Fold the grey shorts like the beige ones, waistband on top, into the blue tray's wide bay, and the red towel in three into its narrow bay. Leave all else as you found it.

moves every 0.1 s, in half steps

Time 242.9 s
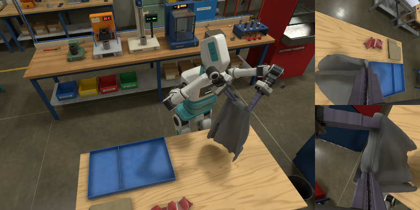C544 R611710475561579505430557457004e512705467 L625710447448572455431433473004e680704536

R491496505 L491496505 B467502445
B461502437
B460502435
R499500502502502501500 L500498500 B462502438
B468502446
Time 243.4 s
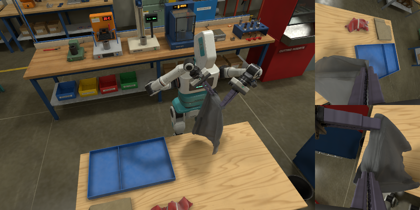C544 R580709489561579491422557474004e483705504 L587710459439572467426433489004e662704532

B476501459
B486501476
R505500497 L505500497 B496500491
L507500497 B501500495
B501500489
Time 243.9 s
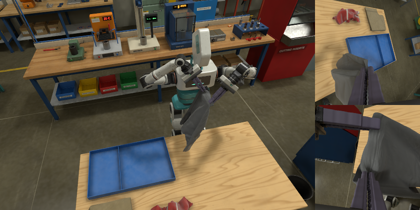C544 R570709495560579485420557482004e474705519 L575709464436572473426433496004e656704531

L500500500 B500500480
L496498503 B500500472
B500500464
B499500457
B499500451
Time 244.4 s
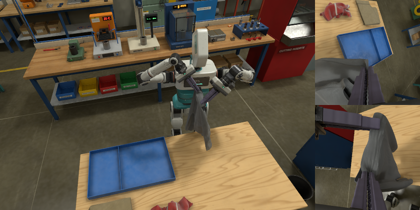C544 R559710496558579479418557491004e466705530 L560710464434572480426433504004e648704522

B500500446
L498498500 B500500440
R498500500 L498500498 B500500435
B500500430
L498498502 B500500427
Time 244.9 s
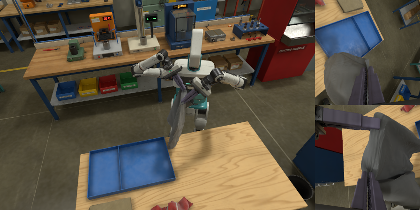C544 R535710501551579466419557511004e453705556 L528710470431572497429433522004e628704505

B500500424
B500500421
B500500418
B500500417
B500500417
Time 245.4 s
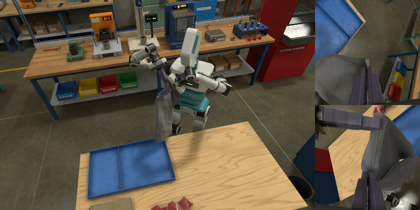C544 R508710516539579452426557535004e446705593 L492710488433572518439433542004e597704492

B500500418
B500500419
B500500421
B500500423
B500500425
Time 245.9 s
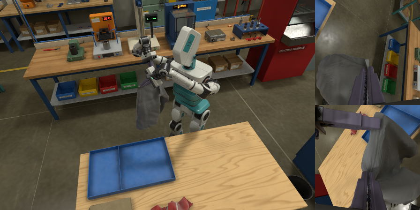C544 R486710538522579443440557555004e451705630 L463710517442572537454433559004e564704488

B500500429
B500500434
B500500439
B500500444
B500500450
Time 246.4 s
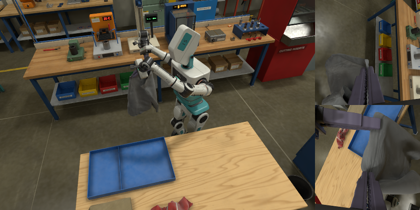C544 R474710560507579439455557569004e462705658 L446710545452572550470433568004e537704492

R500500500502500501500 B500500456
R501500498 L501498498 B500500463
B500500470
L502498496 B500500477
B500500485
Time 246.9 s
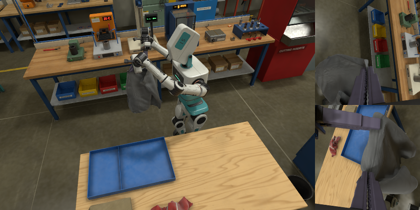C544 R470710573499579439464557574004e472705671 L441709562459572556480433571004e524704497

R503498499 L501500498 B500500493
B502500498
B508500500
B516500500
B525500500
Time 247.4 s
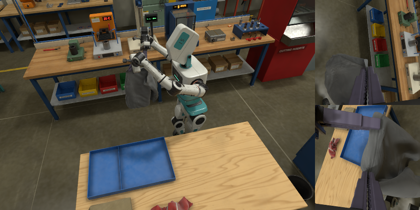C544 R467709573498579439465557575004e470705671 L438709562460572557481433572004e520704496

B533500500
B540500500
B546500500
B552500500
B557500499
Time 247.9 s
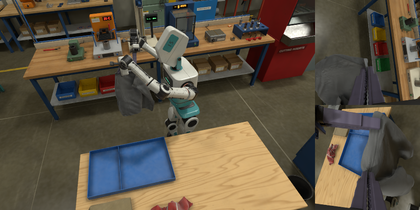C544 R446709565498579439465557575004e448705663 L416709554460572557481433572004e498704488

B562500499
B565500500
B568500500
B569500500
B570500500
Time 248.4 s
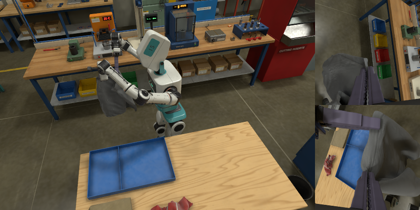C544 R411709553498579439465557575004e414705651 L382709542460572557481433572004e464704476

R500500500 B570500500
B569500499
B566500499
B563500500
B559500500
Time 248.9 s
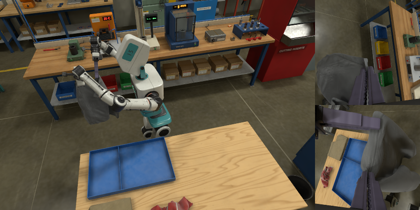C544 R376710540498579439466557575004e379705638 L347710529460572557481433572004e429704463

B554500500
B549500500
B542500500
B535500500
B528500500
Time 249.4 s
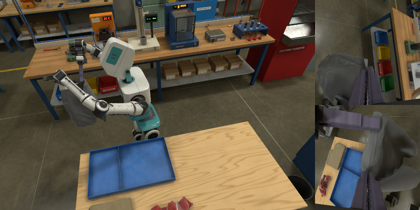C544 R352710531498579439466557575004e355705630 L323710520461572557481433572004e405704455

B521500500
B512500500
hold
B500500504
B500500511
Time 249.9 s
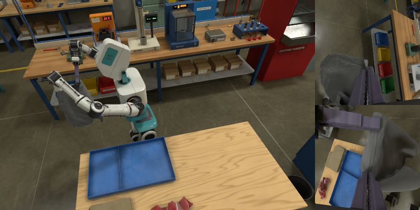C544 R347710529498579439465557575004e350705627 L318709518460572557481433572004e400704452

B500500519
B500500526
L501500496 B501500533
R503498499 B501500540
B500500546
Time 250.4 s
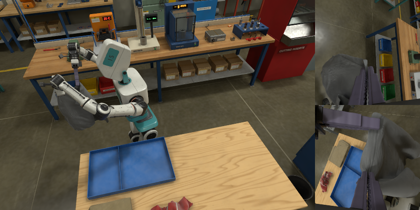C544 R350710518505579439457557571004e342705616 L322710504454572552473433569004e411704448

B500500552
R503498499500498500500 B500500558
L501498498 B500500563
B500500567
B500500571
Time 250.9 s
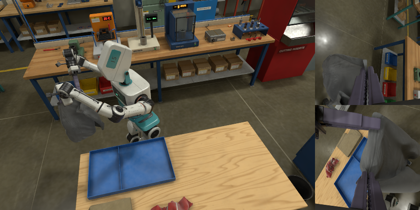C544 R360710497519579442442557559004e330705591 L336710477444572540458433561004e435704443

R502500501 B500500575
B500500578
B500500580
B500500582
B500500583
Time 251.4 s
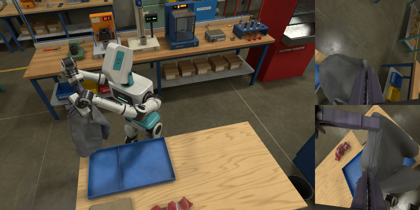C544 R380710474535579450427557539004e324705555 L363710448434572522442433546004e468704444

B500500583
R501498502499500498500 B500500582
B500500581
B500500579
B500500577
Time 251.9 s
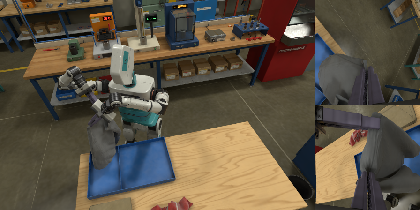C544 R407710458549579463419557515004e328705517 L399710428431572501431433526004e500704457

B500500574
B500500571
B500500566
B500500561
B500500556
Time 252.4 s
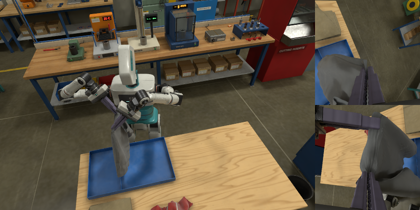C544 R433710451557579477418557493004e341705488 L433710420433572482426433507004e523704474

B500500550
B500500544
B500500537
R498500500 B500500531
L498500500 B500500524
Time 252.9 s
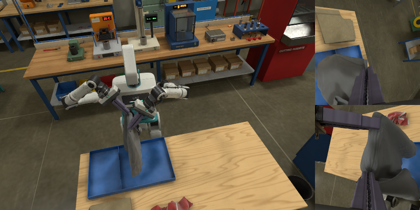C544 R449710450560579487420557480004e353705472 L454710419437572472426433495004e534704488

B500500516
R498498502 L496498499 B500500508
hold
hold
hold
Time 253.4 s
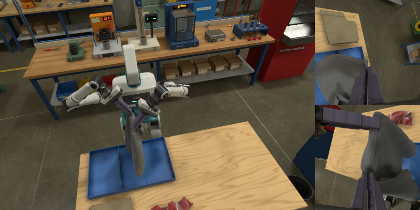C544 R452710451560579489421557478004e355705469 L458709420438572470426433493004e536704490

hold
hold
hold
hold
hold
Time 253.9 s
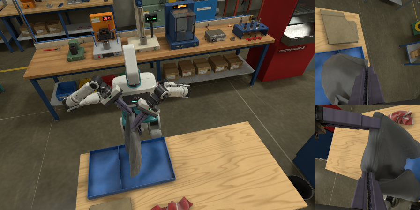C544 R452710451560579489421557478004e355705469 L458709420438572470426433493004e536704490

hold
hold
hold
hold
hold
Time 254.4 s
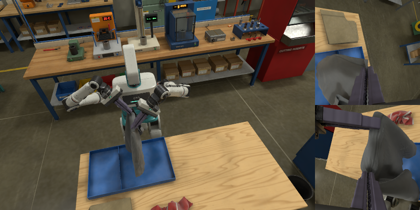C544 R452710451560579489421557478004e355705469 L458709420438572470426433493004e536704490

hold
hold
hold
hold
hold
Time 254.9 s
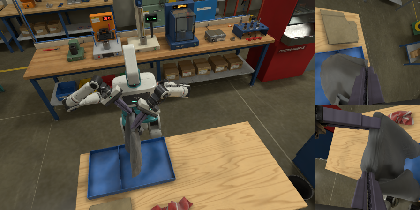C544 R452710451560579489421557478004e355705469 L458709420438572470426433493004e536704490

hold
hold
hold
hold
hold
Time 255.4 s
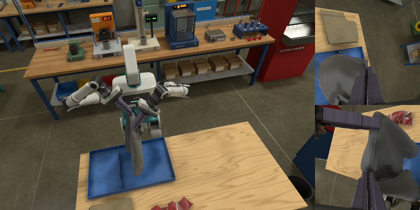C544 R452710451560579489421557478004e355705469 L458709420438572470426433493004e536704490

hold
hold
hold
hold
hold
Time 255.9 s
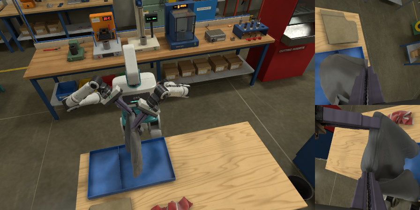C544 R452710451560579489421557478004e355705469 L458709420438572470426433493004e536704490

hold
hold
hold
hold
hold
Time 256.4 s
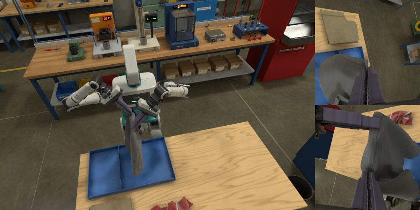C544 R452710451560579489421557478004e355705469 L458709420438572470426433493004e536704490

hold
hold
hold
hold
hold
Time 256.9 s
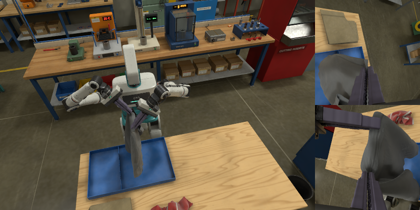C544 R452710451560579489421557478004e355705469 L458709420438572470426433493004e536704490

hold
hold
hold
hold
hold
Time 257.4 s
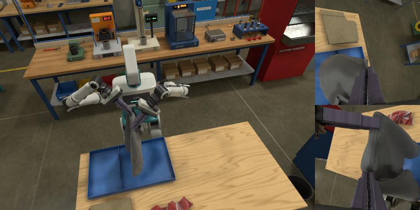C544 R452710451560579489421557478004e355705469 L458709420438572470426433493004e536704490

hold
hold
hold
hold
hold
hold
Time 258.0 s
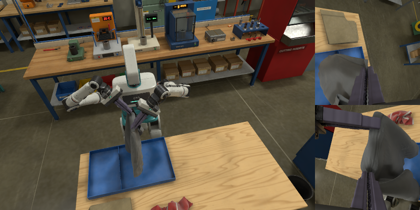C544 R452710451560579489421557478004e355705469 L458709420438572470426433493004e536704490

hold
hold
hold
hold
hold
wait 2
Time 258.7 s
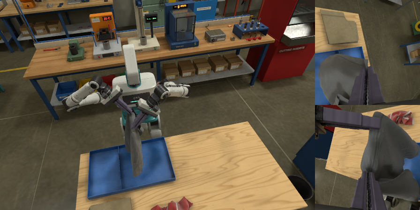C544 R452710451560579489421557478004e355705469 L458709420438572470426433493004e536704490

hold
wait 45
E500499
E497484
E490456
E484426
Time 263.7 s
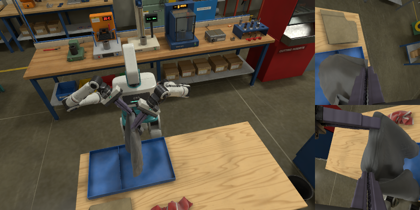C544 R452710451560579489421557478004e355705469 L458709420438572470426433493004e536704490

E480411
E482417
E488444
R500500500
hold
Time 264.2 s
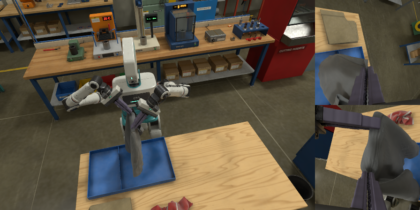C544 R452710451560579489421557478004e355705469 L458709420438572470426433493004e536704490

hold
hold
hold
hold
R504480504500500496500 L504480504496500504500
R507460509499500490500 L507462507493498505500
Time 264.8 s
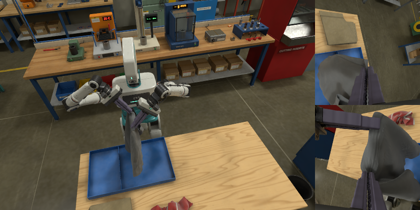C544 R453707451562578489422559478004e355705469 L458707420436570468427432494004e536704491

R511452511497500488500 L511452509491498507500
R509452511497500488500 L511452509491498507500
R509454509497500488500 L511454509491498505500
R509454509497498488500 L509454509491496505500
R509454509497498488500 L507454509491496507500
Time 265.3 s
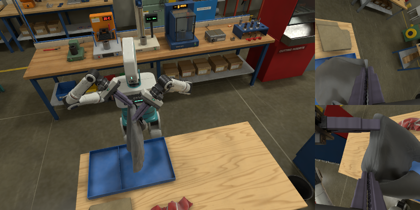C544 R455694453570570487429567476004e357702470 L461694423434564461431428498004e539701494

R509456509497500490500 L509458507493498507500
R506472505499500494500 L508474505
L502490502498500502500
R500500500500500498500
hold
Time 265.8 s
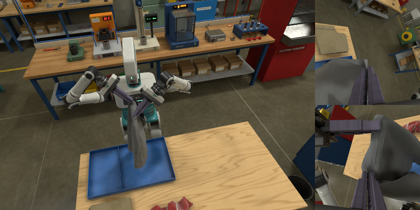C544 R456690454573567486432569475004e358700471 L462689423432561459433426500004e540699495

hold
hold
hold
hold
L500500500
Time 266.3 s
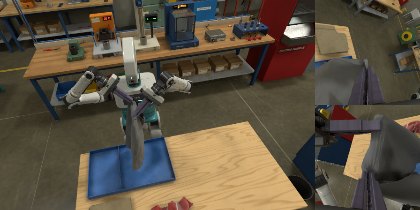C544 R456690454573567486432569475004e357701471 L462689423432561459433426500004e540700495

B500500502
B500500506
B500500513
B500500520
B500500526
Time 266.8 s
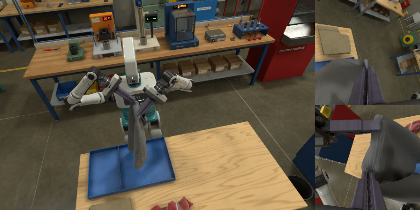C544 R461690455574567489433569472004e360701468 L468689424434561456433426497004e542700499

L502500500 B500500532
L502500500 B500500538
B500500543
R502498500 L502498500 B500500549
B500500554
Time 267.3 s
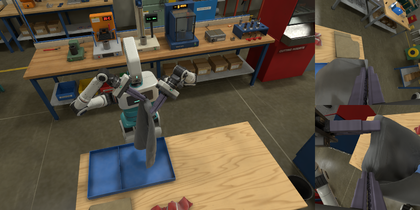C544 R476690458574567501439569462004e374700456 L489689430442561446434426486004e549700514

B500500559
R501500503 B500500564
B500500568
B500500571
L502500501 B500500574
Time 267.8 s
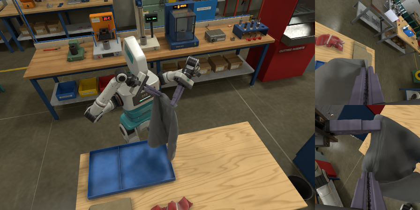C544 R499690470572567520450569447004e400700441 L518689445458561433440426470004e555700541

B500500577
B500500580
B500500582
R499498502498498499500 B500500583
B500500584
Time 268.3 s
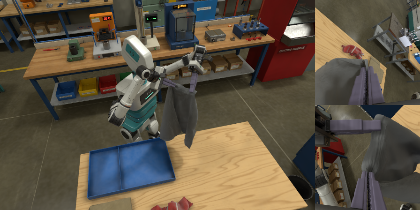C544 R522690490562567541469569434004e436700433 L548690472480561423452426453004e553700574

B500500584
B500500584
B500500583
B500500582
B500500580
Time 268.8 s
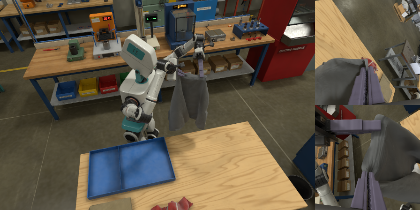C544 R537690517546567559492569428004e474700436 L568690508505561421470426440004e541700607

B500500578
B500500576
B500500573
B500500569
B500500565
